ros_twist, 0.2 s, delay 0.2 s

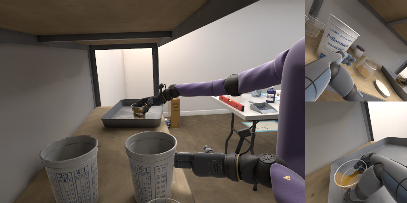R 531 -677 67, 63 54 -55, 63 -78 -4, 59, tips 17 3 106, 26 78 107, 7 78 107. L 386 -261 58, 27 -93 -24, -96 -27 0, 83, tips 17 20 100, 26 -100 102, 7 -100 102. Camera 509 213 339, -5 -97 -25, -100 6 -4

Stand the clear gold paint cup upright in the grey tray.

right_twist: {linear: {x: 0.001, y: 0.000, z: -0.011}, angular: {x: 0.00, y: 0.00, z: 0.00}}
right_gripper: {position: 0.044}
right_thumb: {thumb_x: 0.000, thumb_y: 0.000, thumb_z: 0.000}
right_index: {index_x: 0.000, index_y: 0.000, index_z: 0.000}
right_middle: {middle_x: 0.000, middle_y: 0.000, middle_z: 0.000}
left_twist: {linear: {x: 0.000, y: 0.000, z: 0.000}, angular: {x: 0.00, y: 0.00, z: 0.00}}
left_gripper: {position: 0.083}
left_thumb: {thumb_x: 0.000, thumb_y: 0.000, thumb_z: 0.000}
left_index: {index_x: 0.000, index_y: 0.000, index_z: 0.000}
left_middle: {middle_x: 0.000, middle_y: 0.000, middle_z: 0.000}
